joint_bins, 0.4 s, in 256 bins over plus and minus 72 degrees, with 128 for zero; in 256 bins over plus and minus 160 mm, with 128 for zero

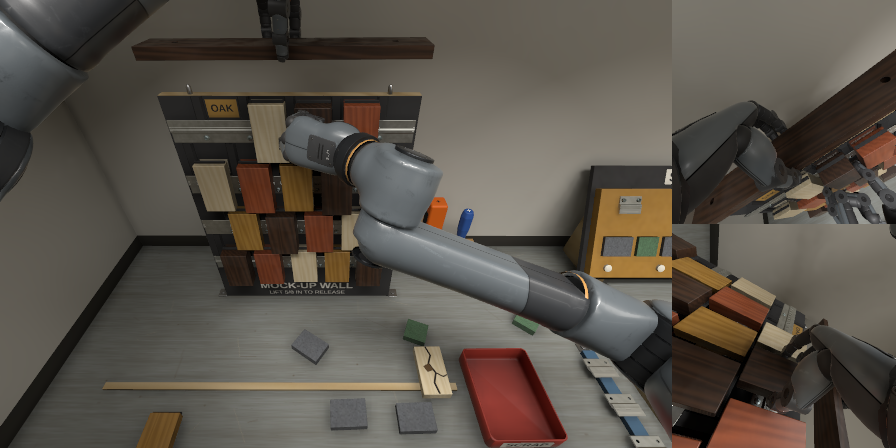R joints 52 43 -50 120 1 -43 -14, 617 36 460, 99 1 -14, 1 99 15, 33, tips 16 11 124, 26 77 125, 6 45 64, -14 43 57. L joints 100 43 -52 78 70 -98 51, 659 73 580, 0 0 -100, -100 0 0, 52, tips 16 -11 123, 27 -80 125, 6 -80 125, -16 -81 121. Torso joints 712. Base. Head 0 40. Camera 133 0 677, 77 0 -64, 0 -100 0

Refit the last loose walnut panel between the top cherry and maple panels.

128 129 128 129 128 127 128 93 125 110 130 130 145 131 128 128 128 128 128 128 128 128 128 129 128 128 129 99 128 128 128 128 128 128 128 128 128 128 128 128 128 128 128 128 128 128
